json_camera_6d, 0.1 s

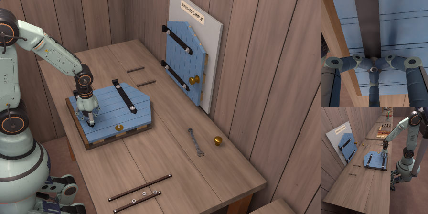R -321 63 1482, -2 76 65, 99 11 -10, 9, tips 0 -13 132, 11 4 132, -12 6 133. Base. Camera 1070, 2 -76 -65
{"arm": {"position": [-0.321, 0.063, 1.482], "rotation": [0.147, -0.640, 0.754, 0.989, 0.108, -0.100], "gripper": 0.009, "thumb": [0.000, -0.013, 0.132], "index": [0.011, 0.004, 0.132], "middle": [-0.012, 0.006, 0.133]}, "base": [0.000, 0.000, 0.000]}

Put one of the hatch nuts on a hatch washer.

{"arm": {"position": [-0.321, 0.064, 1.483], "rotation": [0.146, -0.640, 0.755, 0.989, 0.107, -0.100], "gripper": 0.009, "thumb": [0.000, -0.014, 0.132], "index": [0.012, 0.005, 0.133], "middle": [-0.013, 0.006, 0.132]}, "base": [0.000, 0.000, 0.000]}
